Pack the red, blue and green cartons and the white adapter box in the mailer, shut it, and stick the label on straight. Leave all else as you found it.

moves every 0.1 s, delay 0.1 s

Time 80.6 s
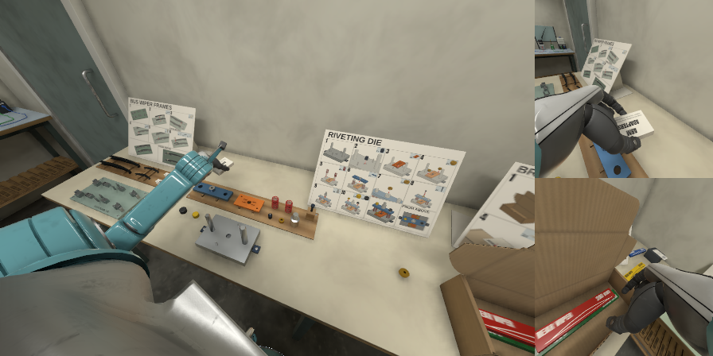C541 R653598250499597524600501501034t515513624i515580625m506544574e616559166 L459598381547571552573501432029t515484624i516425625m506455563e406594291 E536542

R504500497 L513481477501512498500e489494493
L507489489
L502496497500502499500
Lt503481497i501518497
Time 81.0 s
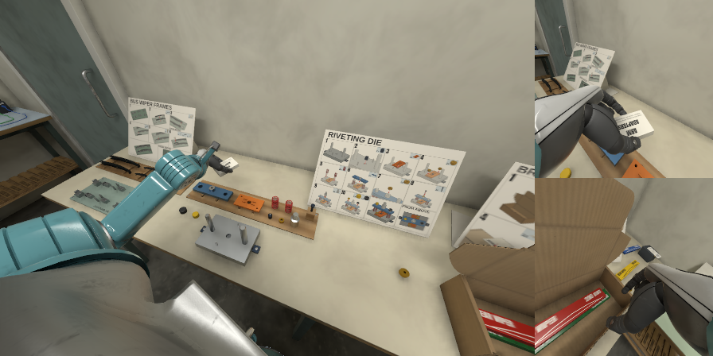C541 R655598248500598521600501498034t515513624i515580625m506544574e616559167 L464591372555570545563501422029t515484624i516425625m506455563e403593289 E536542

L500500500
B500499500
B501496501
B503489503
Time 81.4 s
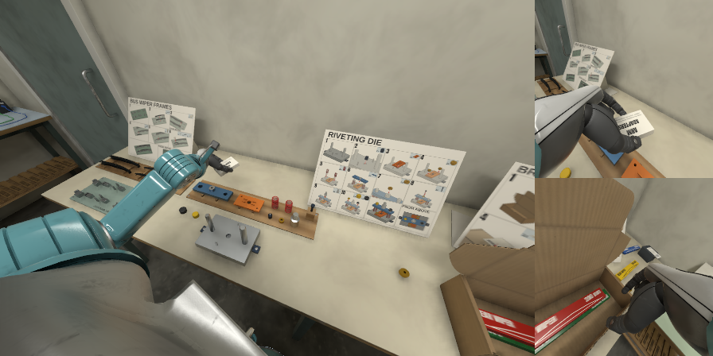C541 R655598248500598521600501498034t515513624i515580625m506544574e616559167 L464591372556570545563500422028t517484624i515425626m506455563e403593289 E536542

B505481506
B507473508
B508466510
B510460512
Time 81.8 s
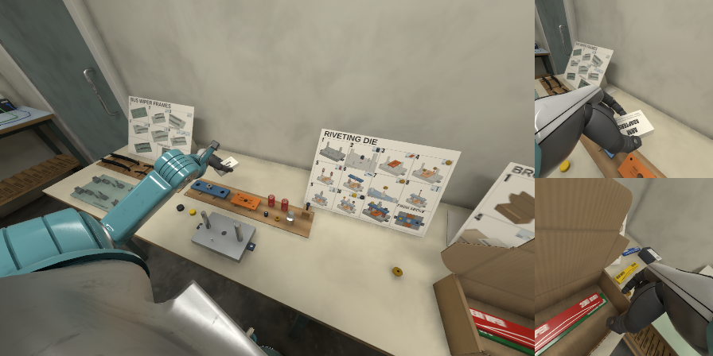C541 R655598248500598521600500498034t515513624i515580625m506544574e618559166 L464591372556570545563500422028t517484624i515425626m506455563e405593288 E536542

Lt500481497i502518496 B512454514
B514448516
L501500500 B515443518
B516439519
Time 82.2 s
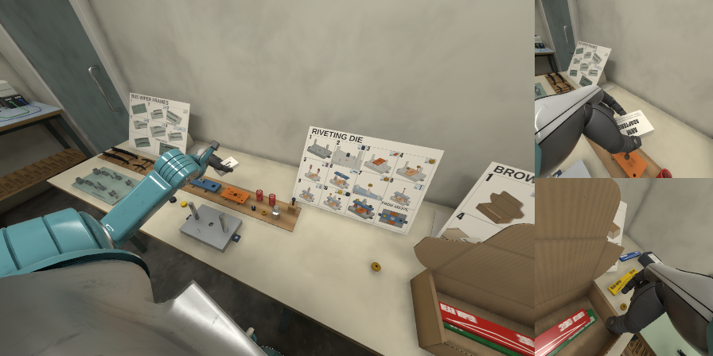C541 R655598248500598521600500498034t515513624i515580625m506544574e619559166 L464591372556570545563500422028t516484625i515425626m506455563e406593287 E536542

B516436519
B517434520
B518433520
B518433520
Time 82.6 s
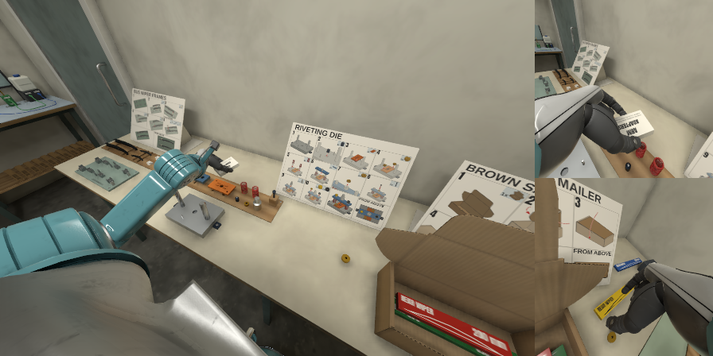C541 R655598248500598521600501498034t515513624i515580625m506544574e620559166 L464591372556570545563500422028t516484625i515425626m506455563e406593287 E536542

B518433520
B517434521
B517436520
B516439518
